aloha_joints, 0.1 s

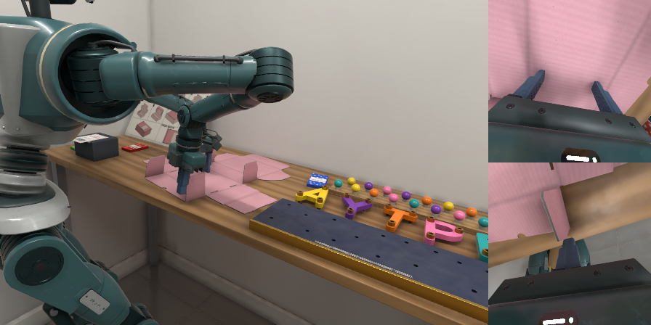R joints 98 47 -124 133 80 -60 85, 284 -151 44, -8 11 -99, 0 -99 -11, 0. L joints 78 12 -98 84 79 -78 -16, 450 0 15, 0 0 -100, -100 0 0, 91. Torso joints 399. Base. Camera -203 -842 408, 69 65 -31, 70 -71 7
[1.358, 0.211, -1.713, 1.459, 1.383, -1.369, -0.287, 0.83, 1.716, 0.823, -2.160, 2.326, 1.400, -1.054, 1.481, 0.00, 0.399, 0.000, 0.000, 0.000]

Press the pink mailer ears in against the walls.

[1.338, 0.203, -1.724, 1.434, 1.379, -1.352, -0.299, 0.84, 1.716, 0.822, -2.157, 2.314, 1.412, -1.053, 1.467, 0.00, 0.398, 0.000, 0.000, 0.000]
